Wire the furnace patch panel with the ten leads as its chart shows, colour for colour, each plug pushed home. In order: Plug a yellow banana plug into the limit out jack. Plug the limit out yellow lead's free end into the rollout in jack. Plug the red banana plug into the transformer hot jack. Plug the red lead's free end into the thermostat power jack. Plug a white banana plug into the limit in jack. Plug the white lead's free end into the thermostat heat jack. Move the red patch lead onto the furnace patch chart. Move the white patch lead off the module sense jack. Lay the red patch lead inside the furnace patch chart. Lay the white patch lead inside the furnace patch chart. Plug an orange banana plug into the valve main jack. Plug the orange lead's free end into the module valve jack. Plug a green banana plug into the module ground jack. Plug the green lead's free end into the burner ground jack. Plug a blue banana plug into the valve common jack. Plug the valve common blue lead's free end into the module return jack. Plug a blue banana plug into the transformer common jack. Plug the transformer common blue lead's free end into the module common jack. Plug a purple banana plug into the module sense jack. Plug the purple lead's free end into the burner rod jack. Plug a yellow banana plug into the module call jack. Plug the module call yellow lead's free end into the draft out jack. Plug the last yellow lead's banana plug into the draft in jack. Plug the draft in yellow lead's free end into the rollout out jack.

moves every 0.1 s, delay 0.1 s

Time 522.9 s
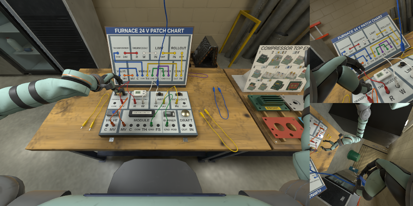C554 R516494347451547573417499444003t515528590i516548592m506538553e594524299 L458589342536592517504516401037t512485604i520436605m505436605e376553277 E500549

hold
hold
hold
hold
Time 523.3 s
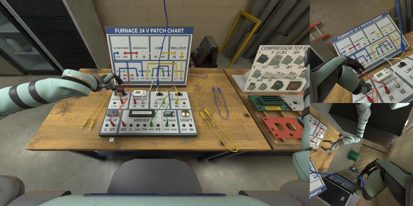C554 R516494347451547573417499444003t515528590i516548592m506538553e594524299 L458589342536592517504516401037t512485604i520436605m505436605e376553277 E500549

hold
hold
hold
hold
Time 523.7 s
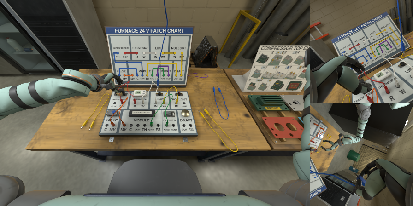C554 R516494347451547573417499444003t515528590i516548592m506538553e594524299 L458589342536592517504516401037t512485604i520436605m505436605e376553277 E500549

hold
hold
hold
hold
L510500503t500499500i500502500m500502500
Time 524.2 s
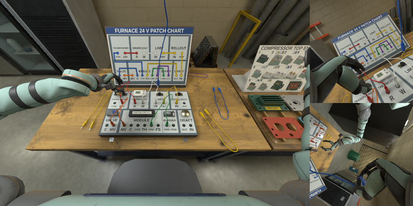C554 R516494347451547573417499444003t515528590i516548592m506538553e594524299 L458589342536592517504516401037t512485604i520436605m505436605e376553277 E500549

L521501507t501496500m500501500
R501499499 L531503512t500499500
L540504516t500495500i500503500m500502500
L543504517t500501500i500501500m500500501
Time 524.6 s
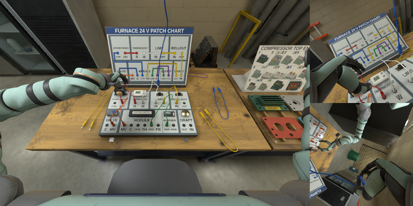C554 R516494347451547573417500444003t515528590i516548592m506538553e594524299 L466590345536592516504516401033t513483604i520437605m505437605e383558285 E500549

L543504516
L544503516i500499500
L543503515t500499500i500501500m500502500
L538503512t500496500i500502500m500503499e537505519
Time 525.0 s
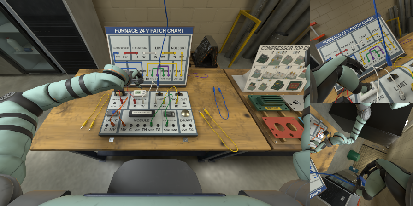C554 R516494347451547573417499444003t515528590i516548592m506538553e593524299 L485593353535592516504516401033t513484604i520438605m505437606e400565298 E500549

L532502509t500498500
L526499504t500496499i500502499m500503499
L520499500t500501500i501500500m501500500
L514498499t500501500i500499500
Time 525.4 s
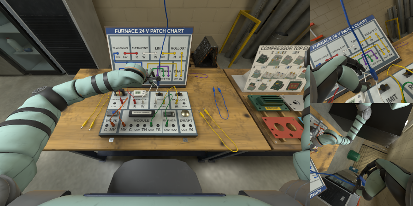C554 R516494347451547573417499444003t515528590i516548592m506538553e593524299 L500595357535592516504516401028t513481604i520440605m505440605e414567305 E500549

L510498499m500499501
hold
hold
Lt500498500i500502500m500503500
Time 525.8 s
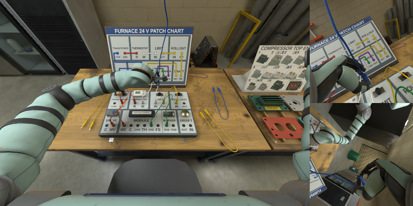C554 R516494347451547573417499444003t515528590i516548592m506538553e593524299 L505595357535592517504516401029t513481604i520440605m505440605e419567306 E500549

Lt500496500i500504500m500506499
Li500504500
Lt500496500i500504500m500505500
Li500504500m500504500
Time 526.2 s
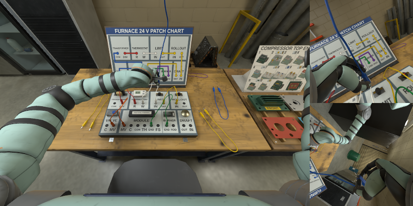C554 R516494347451547573417499444003t515528590i516548592m506538553e593524299 L505595357536592517504516401022t513479604i520443605m505444605e419567306 E500549

Lt500497500i500504500m500504500
Lt500497500i500505500m500505500
Lt500497500i500505500m500504500
Lt500497500i500505500m500505500
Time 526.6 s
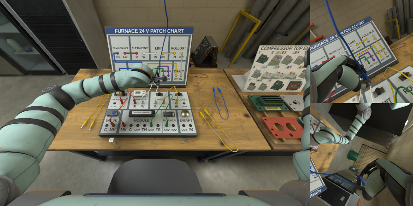C554 R516494347451547573417499444003t515528590i516548592m506538553e593524299 L505595357536592517504516401014t513475604i520447605m505449605e419567306 E500549

Lt500497500i500505500m500505500
Lt500496500i500505500m500505500
Lt500501500i500500499m500505500
Lt500495499i499503499m500501499
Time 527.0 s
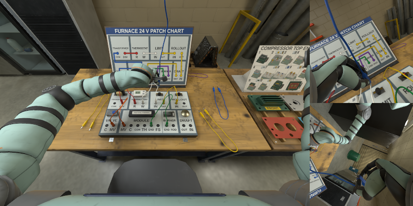C554 R516494347451547573417499444003t515528590i516548592m506538553e593524299 L505595357536592517504516401007t513473605i520452606m505455605e419567306 E500549

Lt501488496i498505497m500503497
Lt501485495i499507498m500503497
Lt501489496i499505498m500503498
Lt501490497i499506498m499504498
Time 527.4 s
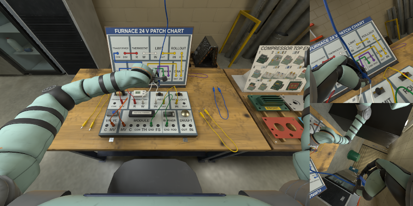C554 R516494347451547573417499444003t515528590i516548592m506538553e593524299 L505595357536592517504516401005t513472604i520453605m506456604e419567306 E500549

Li498507498
hold
hold
hold
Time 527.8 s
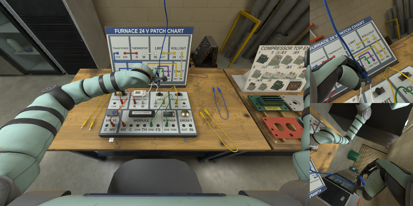C554 R516494347451547573417499444003t515528590i516548592m506538553e593524299 L505595357536592517504516401004t512471604i520452606m505456604e419567306 E500549

hold
hold
hold
B498501500
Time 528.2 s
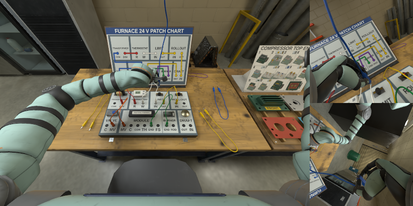C554 R516494347451547573417499444003t515528590i516548592m506538553e593524299 L505595357536592517504516401004t512471604i520452606m505456604e419567306 E500549

B492504500
Rt500507497i501493496 B481509500
B470515500
Lm500502499 B460520499
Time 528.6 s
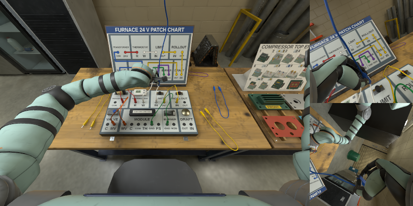C554 R516495347450547573417499444003t515528590i516548592m506538553e592524296 L505595356535592516504516401004t512471604i520452606m505456604e417567304 E500549

B453523499
B447525500
B444527500
B445527499
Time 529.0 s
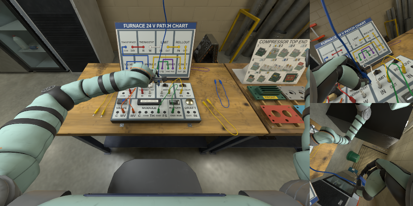C554 R516494346451547573417500444003t515527590i516548591m506538553e594524298 L505594356536592517504517401004t512471604i520452606m505456604e418567306 E500549

B447526499
B451524500
B458521500
B467516499
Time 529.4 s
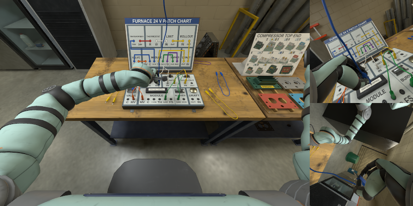C553 R516494347451547573417500444003t515527590i516548591m506538553e594524299 L505594357536592517504516401004t512471604i520452606m505456604e419567307 E500549

B477511499
R504501503500500500500 B489506500
hold
hold
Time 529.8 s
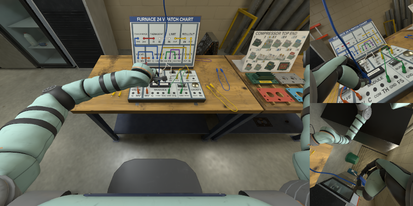C553 R516494348451547573417500444003t515527590i516548591m506538553e594524301 L505594358536592517504517402004t512471604i520452606m505456604e420568308 E500549

hold
R499496495 Lt502490497i499508497m500502500
hold
R498497495 L499497496
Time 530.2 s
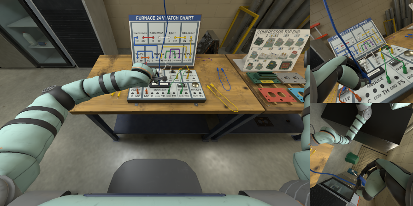C554 R516494347451547573417500444003t515527590i516548591m506538553e593524298 L505595357535592516504516401004t512471604i520452606m505456604e418567305 E500549

hold
hold
Lt502489497i497509497m500503499
Lt502488497
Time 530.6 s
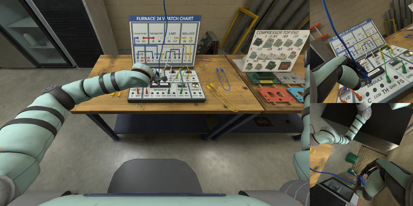C554 R516494347451547573417500444003t515527590i516548591m506538553e593524299 L505595357536592517504516401004t512471604i521453606m505456605e419567306 E500549

Lt502488496
Li498510496m500503498
hold
hold
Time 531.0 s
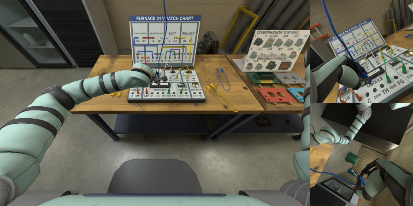C554 R516494347451547573417500444003t515527590i516548591m506538553e593524299 L505595357536592517504516401004t512471604i520452606m505457605e419567306 E500549

hold
hold
hold
R500504498 L495498499
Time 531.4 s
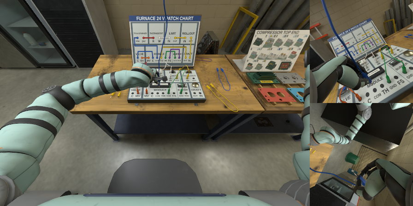C554 R516494347451547573417500444003t515527590i516548591m506538553e593524299 L505595357536592517504516401003t512471604i521453606m505457605e419567306 E500549

R500511498 L490498500
R500521498 L481499502500501501500
R501531498 L473499503
R501540498 L466499504500501501500
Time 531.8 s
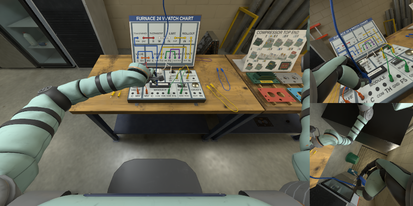C554 R516500347451547573417500444003t515527590i516548591m506538553e596528299 L501595358535592517503516401003t512471604i521453606m505457605e415567305 E500549

R501546498 L462500504500501502500
R502548498 L461499505500501502500
R502548498 L461499505499502502500t504486495i497511495
R502547498 L462500505e474489485
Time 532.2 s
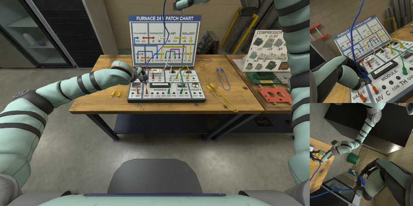C554 R517520347451547574417500445003t515527590i516548591m506538553e602543296 L485595360533593516501517401003t512471604i521453606m505457605e402565299 E500549

R502547498 L462502505500501502500t504484494m500504498
R502547498 L464505504
R502548498 L468509504i497512495
R502548498t502508496i501494497 L474514503500500501500t503485495
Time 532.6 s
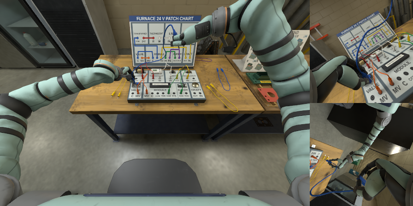C554 R519542347451547574417500444003t515527590i516548591m506538553e606559292 L468597363531594515499516401003t513471604i521453605m505457605e391562292 E500549

R502548498 L480519502
R502548498 L488522501
R502547498 L494523500
R502542498 L498521499
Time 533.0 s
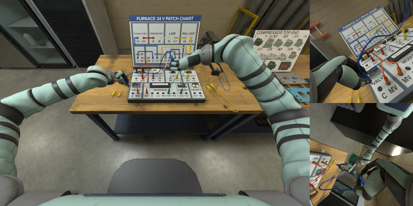C554 R519564346451547573417500444003t516528590i517548591m506538553e607574285 L459605365531594515499516401003t513471604i520453605m505457605e387565288 E500549

R502535498 L500517498
R501524498 L500511499
R501514499 L500507499
R501506499
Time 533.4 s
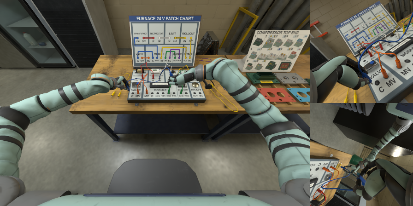C554 R520580346451547573417500444003t516528590i517548591m506538553e606584279 L458614365530594515499516401003t513471604i520453605m505457605e388569287 E500549

L500499499
hold
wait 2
L501498499500501500500
hold
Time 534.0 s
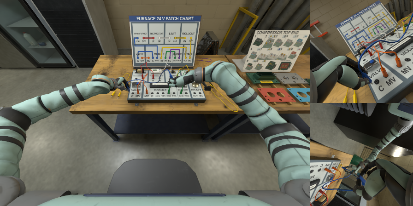C554 R520582346451547573417500444003t516528590i517548591m506538553e606585279 L458615365530594515499516401003t513471604i520453605m505457605e388570287 E500549

hold
hold
L509500500499499503500
L517502502497499507500
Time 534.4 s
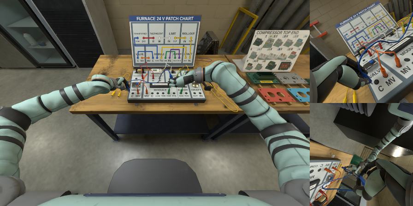C554 R520582346451547573417500444003t516528590i517548591m506538553e606585279 L459615365530594514498516401003t513471604i520453605m505457605e388570287 E500549

L512505504
L504506505
R500498499 L499506504500499500500
L498505502
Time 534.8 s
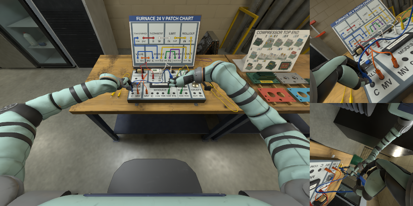C554 R520582346451547573417500444003t516528590i517548591m506538553e606585278 L463618367524596512498513401003t513471604i520453605m505457605e393571291 E500549

L499504501
L499503501
L500504500
L500504499
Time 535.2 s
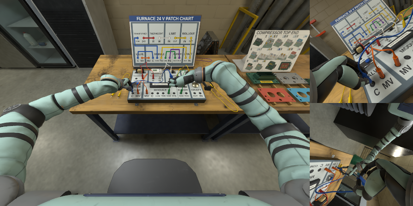C554 R520582346451547573417500444003t516528590i517548591m506538553e606585279 L462620368524596512499513401003t513471604i520453605m505457605e395573291 E500549

L500502498
R500499499
R500499499 Lt504485495
hold
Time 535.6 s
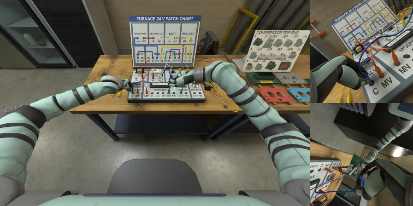C553 R520582346451547573417500444003t516528590i517548591m506538553e606585279 L463621368524596512499513401003t513471604i520453605m505457605e395574291 E500549

hold
L500503499
L500506499
L499508499
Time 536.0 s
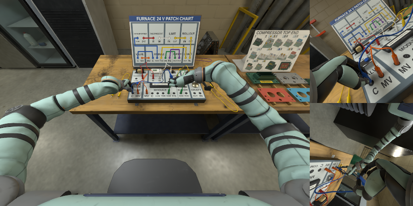C553 R520582346451547573417500444003t516528590i517548591m506538553e606585279 L463622368524596512499513401003t513471604i521453605m505457605e395574291 E500549

L500508499
L500510498
L500511498i497513495m500503499
L500511499
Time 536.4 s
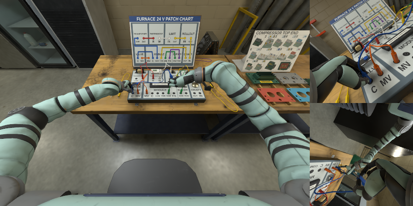C553 R520582346451547573417500444003t516528590i517548591m506538553e606585279 L462624369525596513499514401002t514470604i521452606m505458604e395575291 E500549

Lt502487495m500499501
Li495516493
L500503499
L500501500i496515494
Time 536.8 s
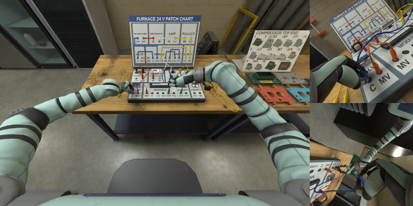C553 R520582346451547573417500444003t516528590i517548591m506538553e606585279 L463626369525596513499513401001t513468603i520451606m505459604e396576291 E500549

L499500500t502491497i499511496
Lt501497499i500504499m500499500
L500500499t501500500i500499500
L500500499t500501500i499498500m500498500
Lt500502500i499498500m500497500
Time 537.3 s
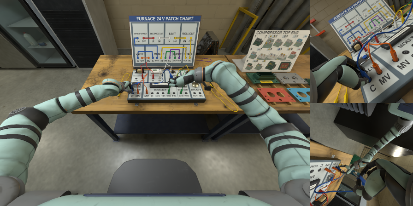C553 R520582346451547573417500444003t516528590i517548591m506538553e606585279 L463625368525596512499513401002t513469603i520450606m505459604e395576291 E500549

Lt500502500i499498500m500496501
Lt500506500i500494499m500491501
Lt500514500i500491499m500481501
L500498499t500515501i500489499m500480501
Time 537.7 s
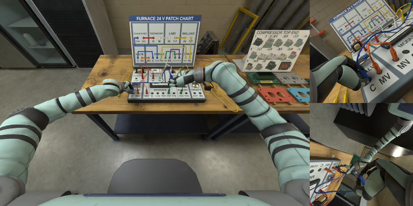C554 R520582346451547573417500444003t516528590i517548591m506538553e606585279 L463626368524596512499513401009t513472604i519447606m505455604e396576290 E500549

Lt500510501m500487501
Lt500503501
hold
hold
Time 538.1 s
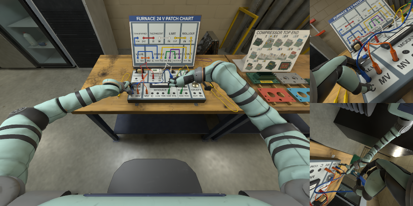C554 R520582346451547573417500444003t516528590i517548591m506538553e606585279 L462626368524596512499513401036t512485605i519436605m505436605e396576290 E500549

hold
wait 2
L500494499e499494503
L499489498
L499480497500501500500
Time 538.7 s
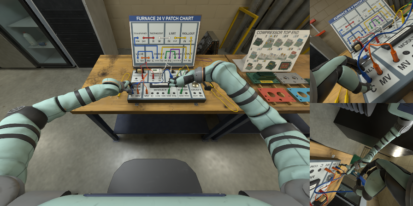C554 R520582346451547573417500444003t516528590i517548591m506538553e606585278 L462624368524596512499513401036t513485605i519436605m505436605e395575291 E500549

L499470497t500502500i501499500m500498500
L502463496499502499500t500504500i501497500m500497500
L506459496498504499500
L512455495498505498500
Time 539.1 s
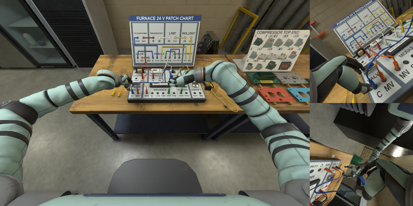C554 R520582346451547573417500444003t516528590i517548591m506538553e606585279 L463611367526596511496512401040t512487605i520434605m505434606e392568292 E500549

L516453494498507497500
L519453494497508497500
L521452494497508497500
L522451494497509496500
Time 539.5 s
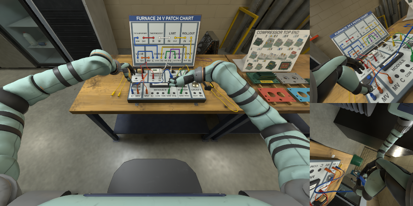C554 R520582346451547573417500444003t516528590i517548591m506538553e606585279 L471590364530595505486509401042t512488605i520433605m505433606e393557295 E500549

L523453493497509496500
L526459492497509496500
L529466492497510496500
L535476490497510496500
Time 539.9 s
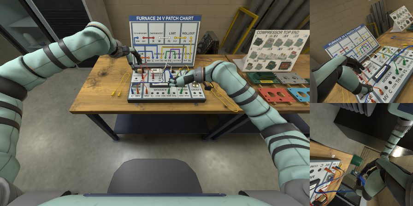C554 R520582346451547573417500444003t516528590i517548591m506538553e606585279 L482571361535593496473506404042t512488605i520433605m505433606e397548300 E500549

L541486489497511495500
L546494488496512495500
L548499487496511495500
L544501487497510495500
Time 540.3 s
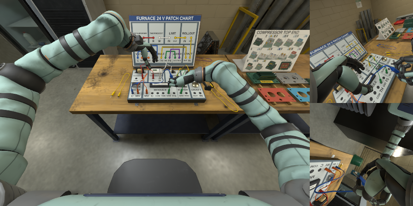C554 R520582346451547573417500444003t516528590i517548591m506538553e606585278 L501567356540590483457502410042t512488605i520433605m505433606e408546306 E500549

L538500488498509496500
L526500492499506497500
L515500495499504498500
L506499497
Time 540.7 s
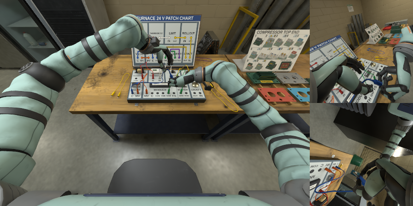C554 R520582346451547573417500444003t516528590i517548591m506538553e606585278 L515567351541588475446502416042t512488605i520433605m505433606e419548310 E500549

hold
hold
L500505496499498497500t500496500i500503500m500503500
L502512493498497495500t500495499i499502500m500502499
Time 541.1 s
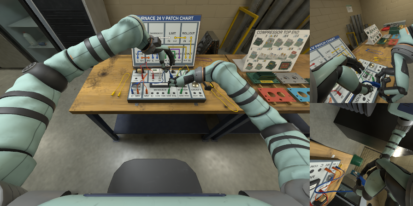C554 R520582346451547573417500444003t516528590i517548591m506538553e606585278 L517568351542587475446502416042t512488605i520433605m505433606e421549310 E500549

L504516491498497494500t501490499i499504500m500504499
L505518490498497495500t500496500i500504500m500504500
L504514492499498497500t500497500i500502500m500502500
L503508494t500492498i500505499m500505499
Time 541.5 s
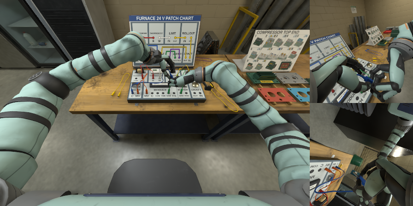C554 R520582346451547573417500444003t516528590i517548591m506538553e606585278 L519575347550583474450503413030t512480604i520437605m505438605e419556309 E500549

L502503496t501501500i500501500m501500500
L501500498t502496500i500503500m500503500
Ri500494498 Lt501506502i500500501m500500501
Lt501499501i500504500m500504500
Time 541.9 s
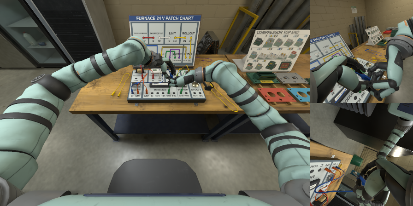C554 R520582346451547573417500444003t516528590i517548591m506538552e606585278 L520577347550582474450503413023t512476604i520440605m505440605e419558309 E500549

Lt501498500i500505500m500504500
Lt501496500i500506500m500505500
Li500505500m500504500
Lt500497500i500505500m500504500
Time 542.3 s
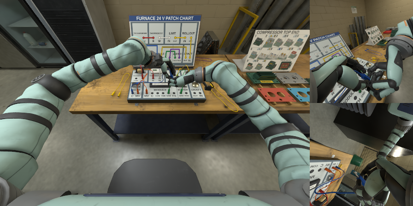C554 R520582346451547573417500444003t516528590i516548592m506538552e606585278 L520577347550582474450503413017t512474604i520445605m505445605e419558309 E500549

Lt500497500i500505500m500505500
Lt500496500i500505500
Lt500501500i500505500m500505500
Li500506500m500505500
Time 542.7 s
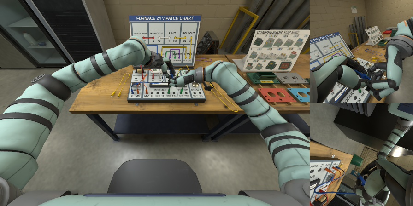C554 R520582346451547573417500444003t516528590i516548592m506538552e606585278 L520577347550582474450503413009t512472605i520451606m505450605e419558309 E500549

Li500506500m500505500
Lt501495499i500502499m500500499
Lt501488497i499503498m500502498
Lt502482495i498505497m500504497
